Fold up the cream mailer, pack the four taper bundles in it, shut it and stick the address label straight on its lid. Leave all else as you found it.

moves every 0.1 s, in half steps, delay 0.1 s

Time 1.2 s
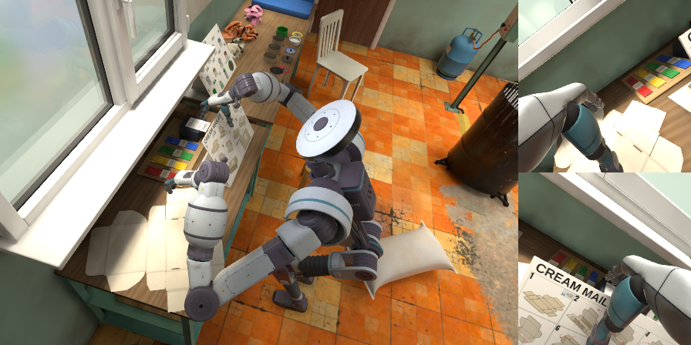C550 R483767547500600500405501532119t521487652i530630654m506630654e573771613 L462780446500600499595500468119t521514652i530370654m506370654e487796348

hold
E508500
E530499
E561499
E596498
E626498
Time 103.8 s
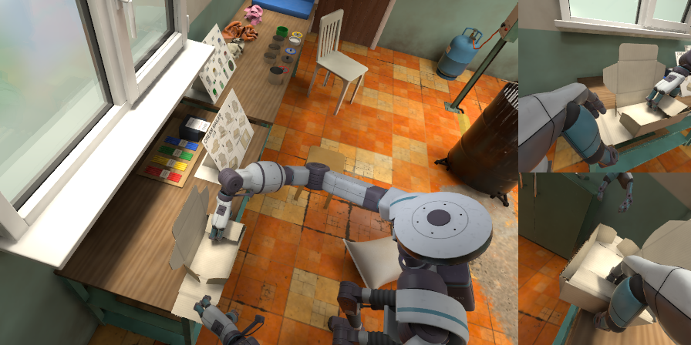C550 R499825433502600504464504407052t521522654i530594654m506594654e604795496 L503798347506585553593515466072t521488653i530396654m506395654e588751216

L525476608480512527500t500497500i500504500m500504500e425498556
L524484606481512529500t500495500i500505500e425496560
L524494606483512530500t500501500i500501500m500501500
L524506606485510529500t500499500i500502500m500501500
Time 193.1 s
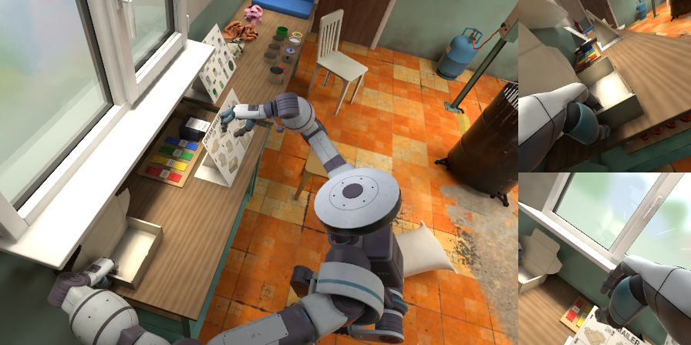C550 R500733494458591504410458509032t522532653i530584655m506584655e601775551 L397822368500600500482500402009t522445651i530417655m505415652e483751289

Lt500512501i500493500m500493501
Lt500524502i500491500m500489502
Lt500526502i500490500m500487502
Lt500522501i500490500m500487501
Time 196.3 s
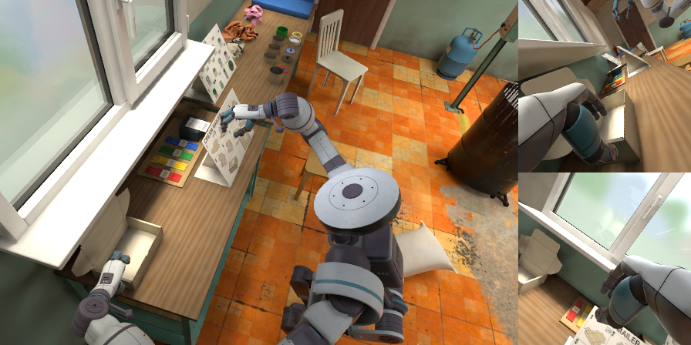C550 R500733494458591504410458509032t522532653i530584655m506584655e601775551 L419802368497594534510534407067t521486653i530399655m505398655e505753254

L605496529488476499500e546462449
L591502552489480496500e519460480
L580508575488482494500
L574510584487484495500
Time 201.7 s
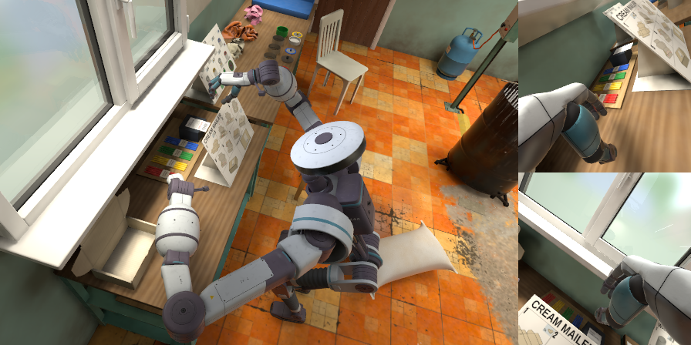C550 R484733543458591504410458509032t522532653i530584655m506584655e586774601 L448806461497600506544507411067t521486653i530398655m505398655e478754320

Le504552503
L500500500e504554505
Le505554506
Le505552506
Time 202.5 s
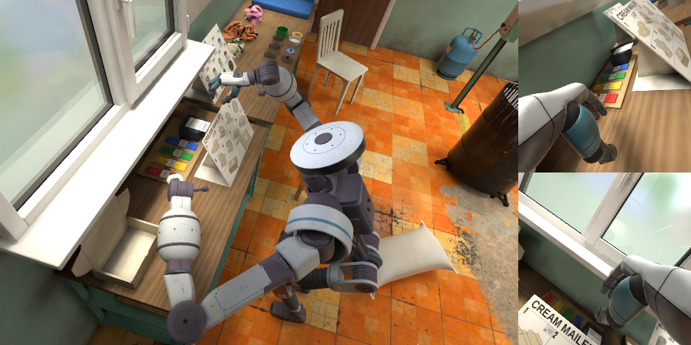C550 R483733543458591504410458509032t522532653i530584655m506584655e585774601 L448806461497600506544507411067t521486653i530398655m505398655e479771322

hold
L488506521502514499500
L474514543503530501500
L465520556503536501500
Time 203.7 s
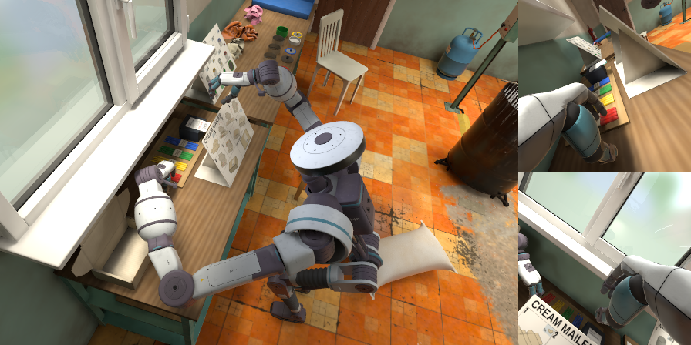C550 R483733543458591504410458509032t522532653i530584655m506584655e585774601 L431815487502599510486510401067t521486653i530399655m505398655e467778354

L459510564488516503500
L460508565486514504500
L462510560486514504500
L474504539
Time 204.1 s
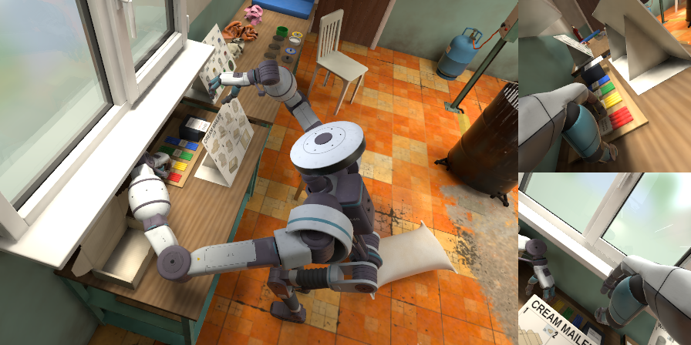C550 R484733543458591504410458509032t522532653i530584655m506584655e585774601 L423817499501600502475502403067t521486653i530399655m505398655e463775375

L490500516
L499498498499500503500
L501498497
hold
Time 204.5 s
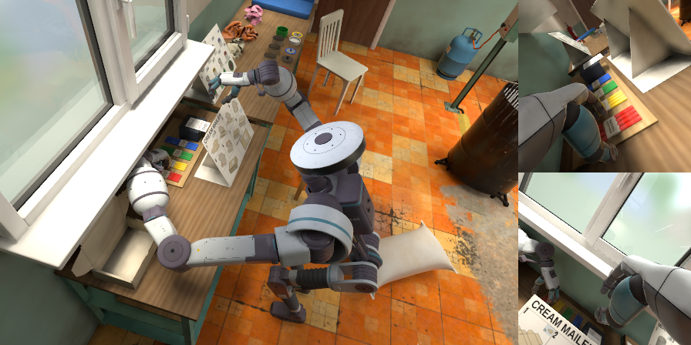C550 R484732543458591504410458509032t522532653i530584655m506584655e585774601 L421817500500600500473500404067t521486653i530399655m505398655e462774379

hold
hold
L499500498
hold
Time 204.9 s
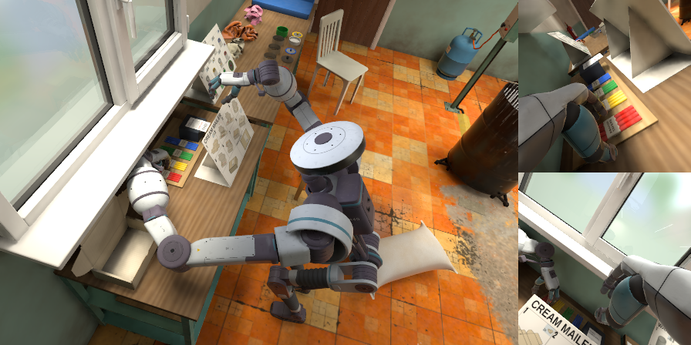C550 R484733543458591504410458509032t522532653i530584655m506584655e585774601 L421817501500600500473500404067t521486653i530399655m505398655e462774379

L499500498
hold
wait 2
L501508511e499496507
L502518519
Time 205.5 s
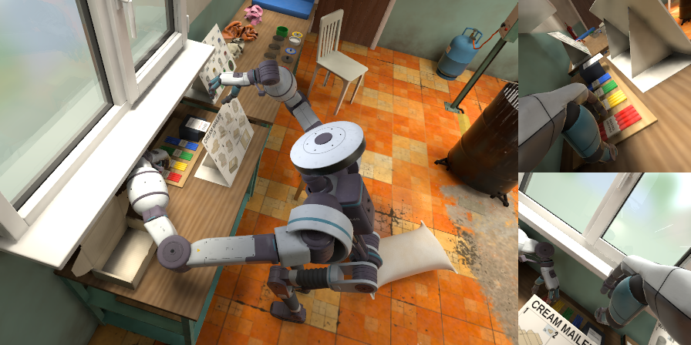C550 R484733543458591504410458509032t522532653i530584655m506584655e585774601 L421818501500600500473500404067t521486653i530399655m505398655e462774379

L503524516
L503526507
L500524500
L500522500
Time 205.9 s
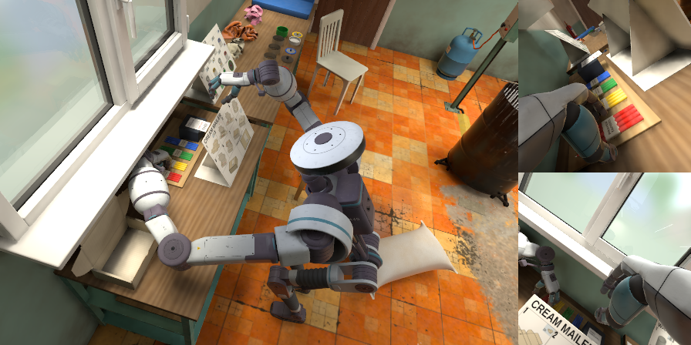C550 R484733543458591504410458509032t522532653i530584655m506584655e585774601 L422822503500600500473500404067t521486653i530399655m505398655e463776381

L500514500
hold
L500502500
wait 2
Lm501500500
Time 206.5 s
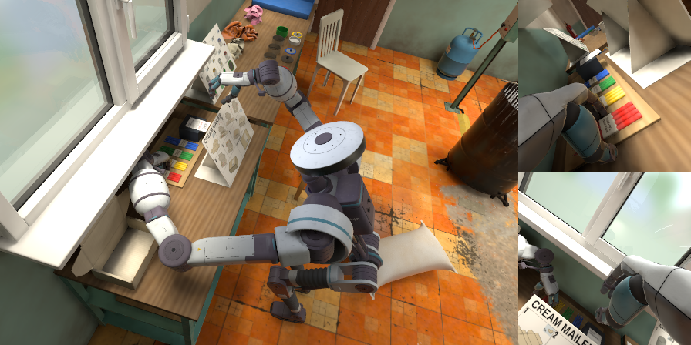C550 R484733543458591504410458509032t522532653i530584655m506584655e585774601 L422824503500600500473500404067t521486653i530399655m506398654e463777381

Lt500497500i500503500m500504500
Lt500495500i500505500m500505500
Lm500505500
Lt500496500i500505500m500505500
Lt500496500i500506500m500505500
Lt500496500m500505500
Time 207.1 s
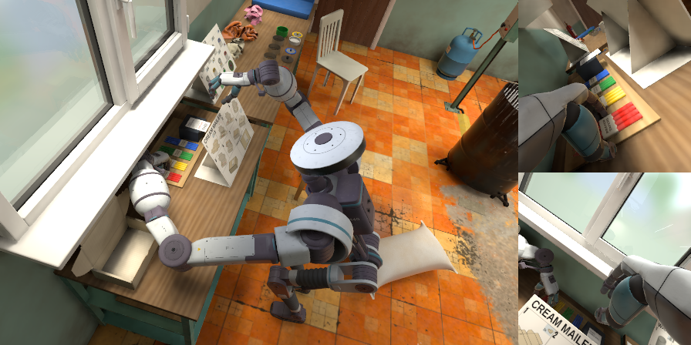C550 R484733543458591504410458509032t522532653i530584655m506584655e585774601 L422824503500600500473500404056t522480653i530403655m506405654e463777381

Lt500496500i500506500m500505500
Lt500496500i500506500m500505500
Lt500496500i500507500m500505500
Lt500501500i500507499m500501500
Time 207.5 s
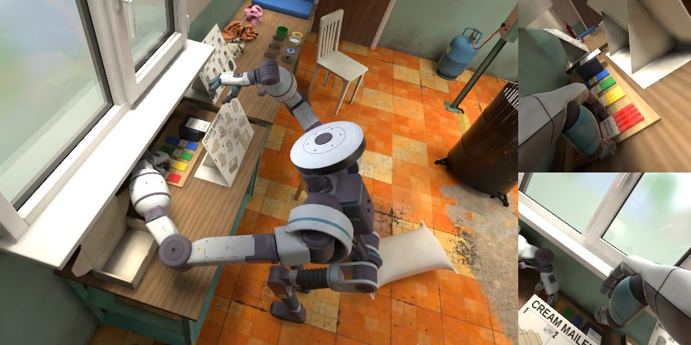C550 R484733543458591504410458509032t522532653i530584655m506584655e585774601 L422824503500600500473500404046t522476653i530409655m506410655e463777381

Lt499500500i500503499m500501500
Lt500493499i500505499m500502499
Lt501486498i499507499m500504499
Lt501482497i499511498m500506498
hold
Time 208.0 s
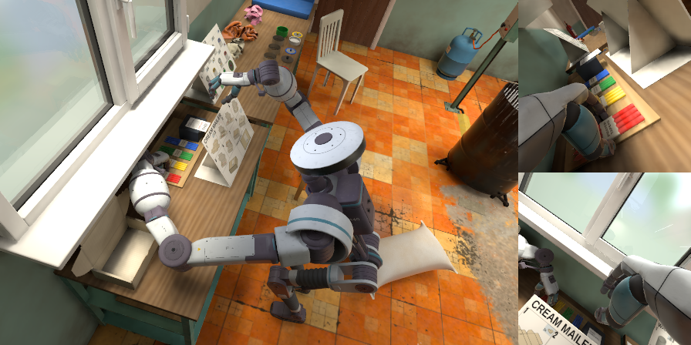C550 R484733543458591504410458509032t522532653i530584655m506584655e585774601 L422824503500600500473500404044t522475653i530411655m506411654e463777381

Lt501483497i500512497m500507498
hold
Li500512498
hold
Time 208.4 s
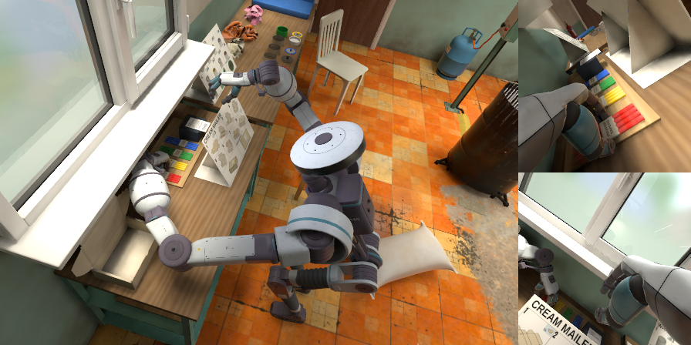C550 R484733543458591504410458509032t522532653i530584655m506584655e585774601 L422824503500600500473500404043t521475653i530412655m505412654e463777381

L500494500
L500482500
L499466494
L499456485
L499464483e497478484
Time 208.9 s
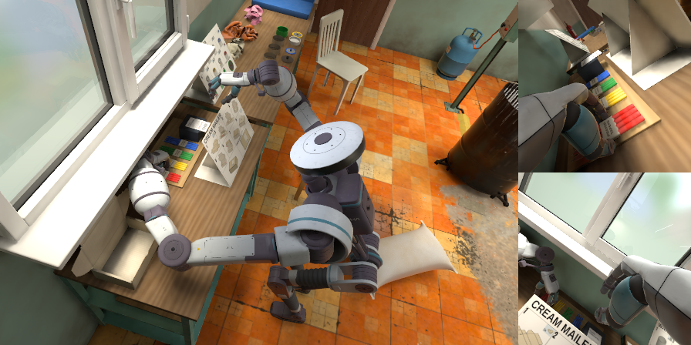C550 R483733543458591504410458509032t522532653i530584655m506584655e585774601 L422820502500600500473500404043t521475653i530412655m505412654e462775379

L499480489
hold
L500502500
hold
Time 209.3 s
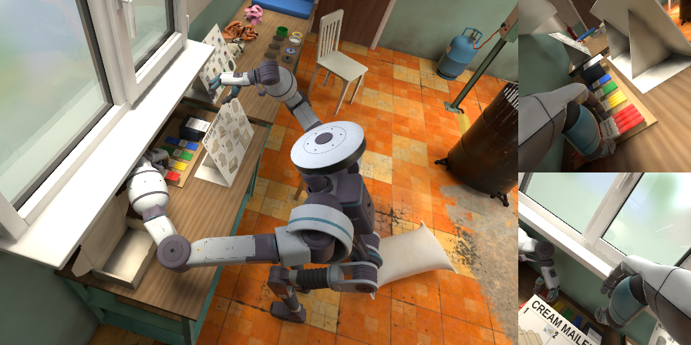C550 R484733543458591504410458509032t522532653i530584655m506584655e586774601 L422816500500600500473500404043t521475653i530412655m505412654e462773378

L513498481504496498500
L537494443512486497500
L551490412516478497500
L555486405516472497500e531518350
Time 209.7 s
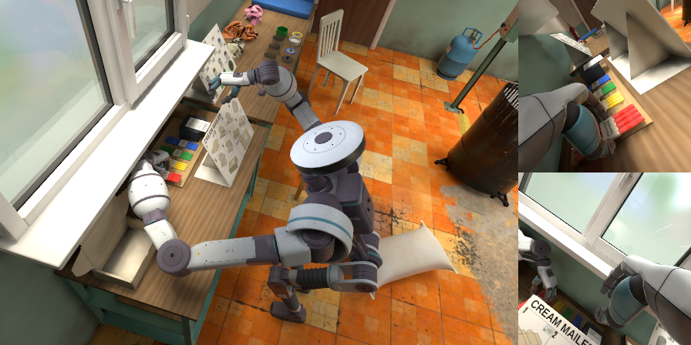C550 R483733544458591503410458509032t522532653i530584655m506584655e586774601 L426816494501600505479505402043t521475653i530412655m505412654e465777362

L548482420512468497500e531500370
L540478435503466496500
L534474442498462496500
L533474443496462497500
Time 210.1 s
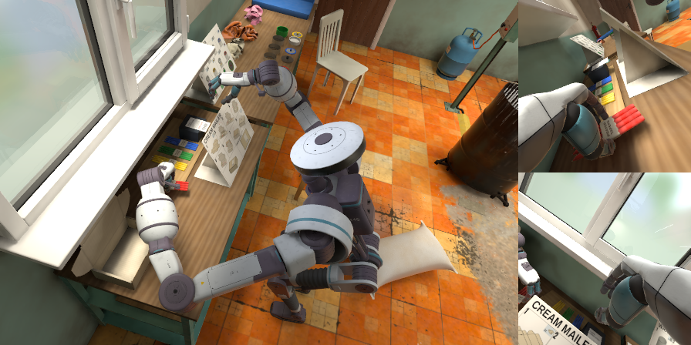C550 R484733543458591504410458509032t522532653i530584655m506584655e586774601 L436812479500599511502511401043t521475653i530412655m505412654e471775340

L530474442497462499500
L530474442496462500500
L530474442495460498500
L531474443495460498500
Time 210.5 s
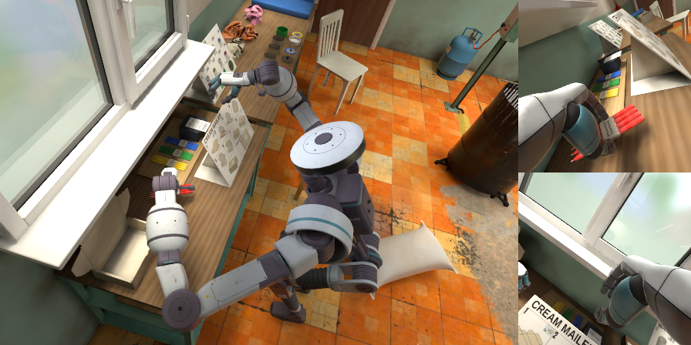C550 R484733543458591504410458509032t522532653i530584655m506584655e585774601 L442807467498600508529509405043t521475653i530412655m505412654e476770327

L516478441496462497500
L492486435496462497500
L467494431496462497500e524484458
L458496429496462495500e523480460
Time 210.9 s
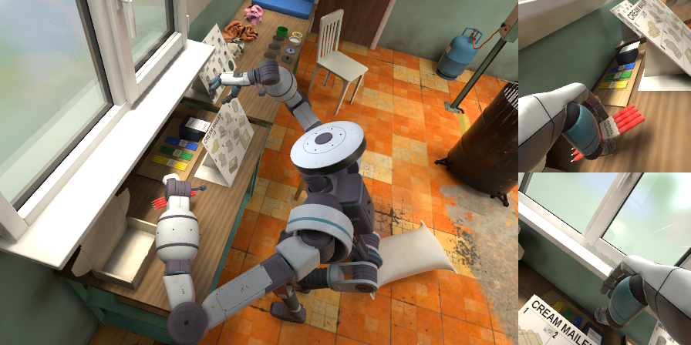C550 R484733543458591504410458509032t522532653i530584655m506584655e586774601 L444803454497600506555506417043t521475653i530412655m505412654e482767317

L458496429496460495500e522482463
L458494429495460498500e521488466
L458496429495462498500e519488471
L455496428495462498500e518488474
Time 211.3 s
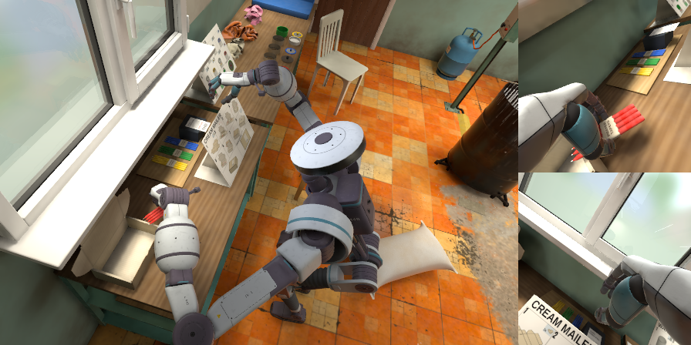C550 R484733543458591504410458509032t522532653i530584655m506584655e585774601 L436802440498600503576503435043t521475653i530412655m505412654e487764310

L455496428496462497500e518486474
L453498425496464497500
L452498421497470499500
L447502417497474499500
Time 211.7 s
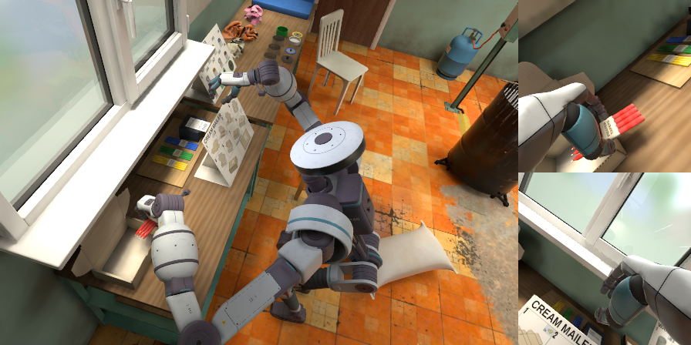C550 R484733543458591504410458509032t522532653i530584655m506584655e585774601 L427801424500600501590500456043t521475653i530412655m505412654e491762304

L446504415498478501500
L445506416498480501500t502482497m501505499e530486466
L447516425498484501500
L450534446
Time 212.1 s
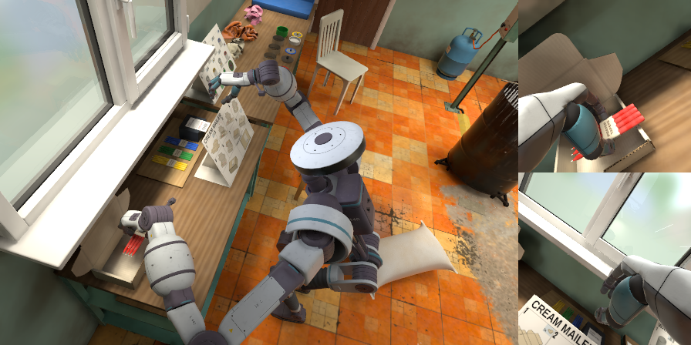C550 R484733543458591504410458509032t522532653i530584655m506584655e585774601 L416802407500600500596500471043t521475653i530412655m506412654e497760298

L464556471
L481572487
L495576498
L501572502
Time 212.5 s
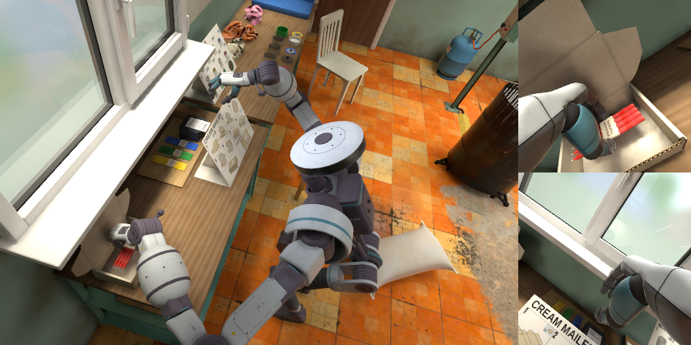C550 R483733543458591504410458509032t522532653i530584655m506584655e585774601 L410814401501600500596499473043t521475653i530412655m506412655e499765297

L503560501
L502544499e504508498
L500526500
L500508500
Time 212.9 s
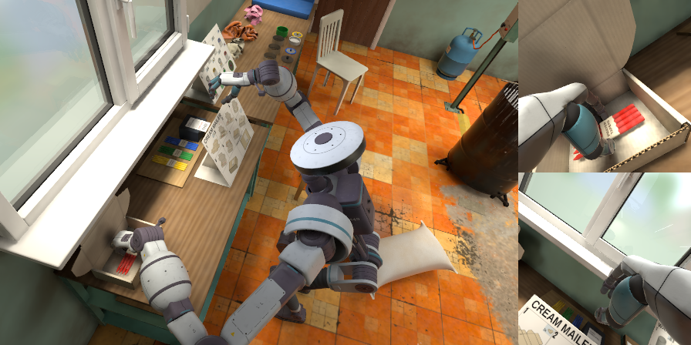C550 R484733543458591504410458509032t522532653i530584655m506584655e585774601 L410825401500600500596499473043t521475653i530412655m506412655e499767297

hold
hold
hold
L500500500500498500500t501491499i500506499m500503499
Lt500499500i500501500m500501500
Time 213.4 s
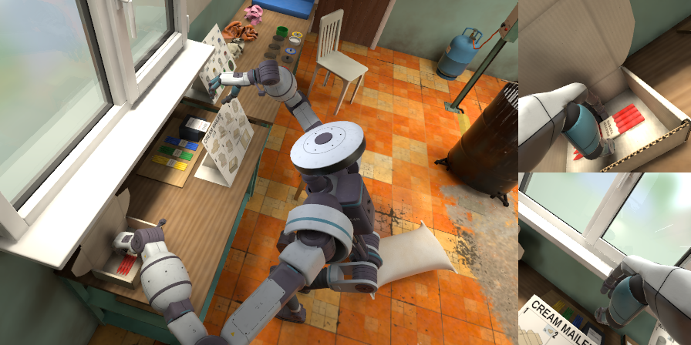C550 R484733543458591504410458509032t522532653i530584655m506584655e585774601 L410826401500600500596500473043t521475653i530412655m506412655e499767297

Lt500501500i500499500m500499500
hold
Lt500500499i500499500m500498500
Li500498500
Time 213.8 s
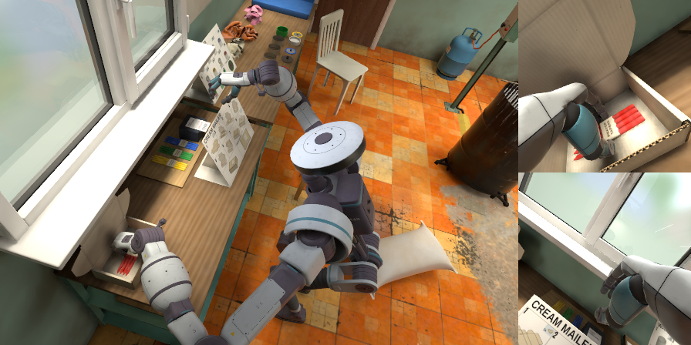C550 R484733543458591504410458509032t522532653i530584655m506584655e585774601 L410826401500600500596500473047t521477653i530411655m506410655e499767297

Lt500504500i500494500m500495500
Lt500506500i500491499m500494499
Lt500504501i500494500m500495500
Lt501500500i499498500
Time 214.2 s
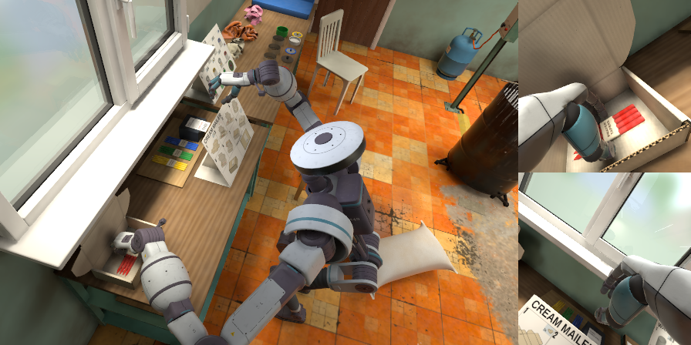C550 R484733543458591504410458509032t522532653i530584655m506584655e585774601 L410826401500600500596500473058t521482653i530403655m506404654e499767297

Lt500498500i499501500
hold
Li500501500
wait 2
L502460499t500504500i500497500m500497500
L506418499t500505500i500495500m500495500
L515390499t500505500
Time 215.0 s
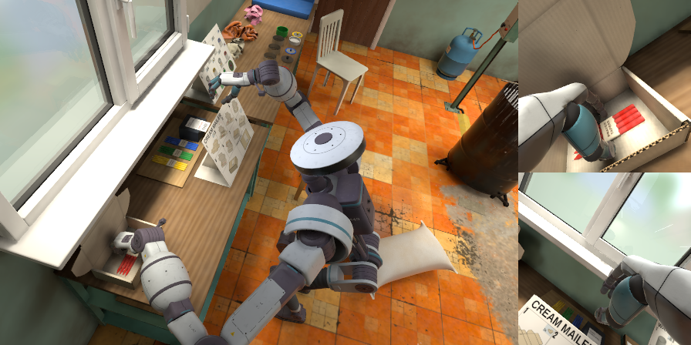C550 R483733543458591504410458509032t522532653i530584655m506584655e585774601 L410821401500600500596500474060t521482653i530402655m506402655e499765297

L526400508500502500500e499466494
L539428535500508500500e489474505
L550460565499514498500
L559484587499518498500
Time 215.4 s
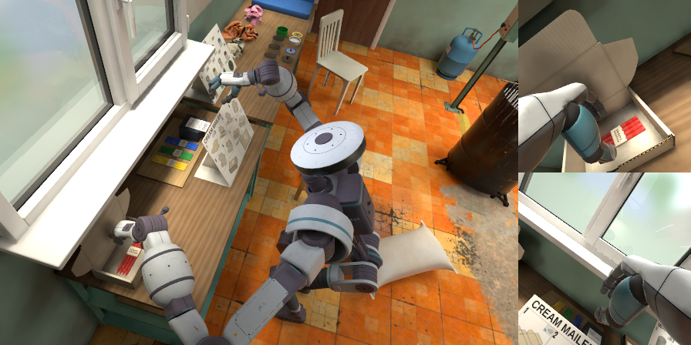C550 R484732543458591504410458509032t522532653i530584655m506584655e585774601 L416803405499600500595501470066t521486653i530399655m506399655e497761297

L558490594500520500500
L557494592500524500500e464510541
L554496587502528499500e469508537
L549500581503532501500e473506533
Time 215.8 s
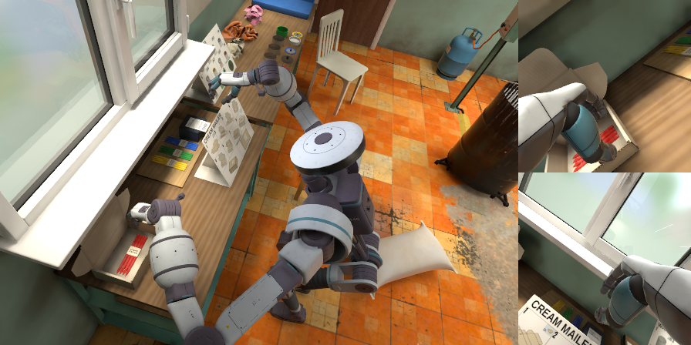C550 R484733543458591504410458509032t522532653i530584655m506584655e585774601 L428801424499600500590500456066t521486653i530399655m506399655e490763305

L545504576504538503500e478510528
L541504573504540503500e480510527
L541504573505540502500e479512530
L541502573505540502500e478512533
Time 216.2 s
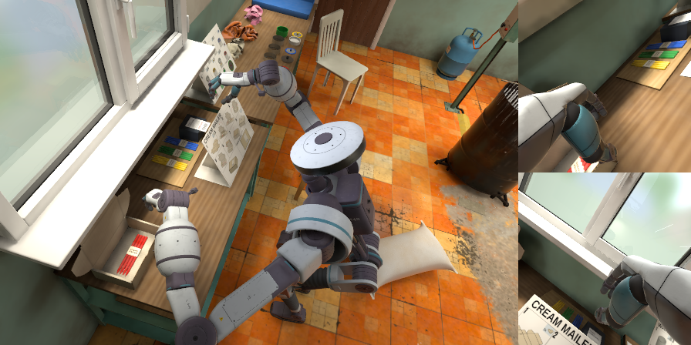C550 R484733543458591504410458509032t522532653i530584655m506584655e585774601 L436802440498600502575503434066t521486653i530399655m506399655e485765312

L540504572505540502500e478516537
L539504572505540502500e477512540
L536506571505540502500
L514512567505540502500
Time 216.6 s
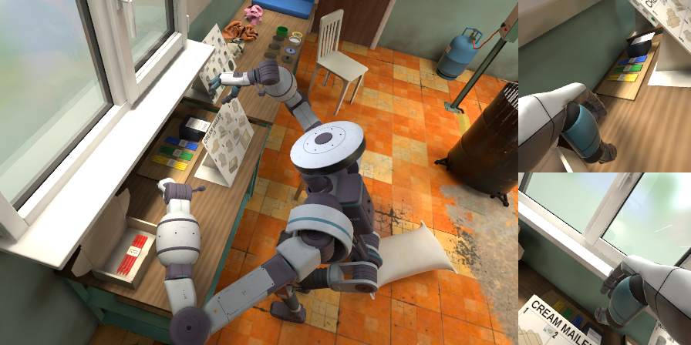C550 R484733543458591504410458509032t522532653i530584655m506584655e585774601 L444803455497600505554506416066t521486653i530399655m506399655e480767320

L489520561504540500500
L470526558504540500500
L467526557504540500500
L467528557504538500500
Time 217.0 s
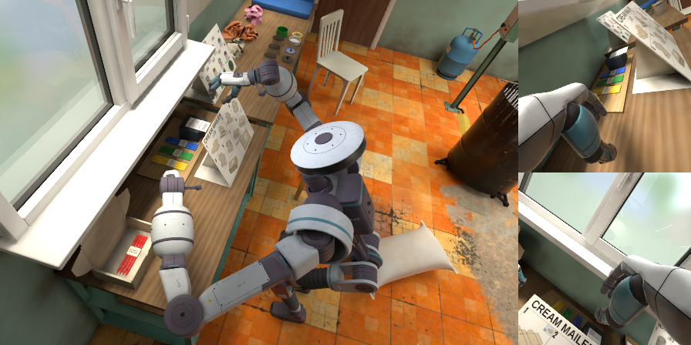C550 R484733543458591504410458509032t522532653i530584655m506584655e585774601 L442807468498600508528508404066t521486653i530399655m506399655e475771331

L469526557505538502500e476518562
L470526558505540502500
L468524559504540500500
L466522569503536501500
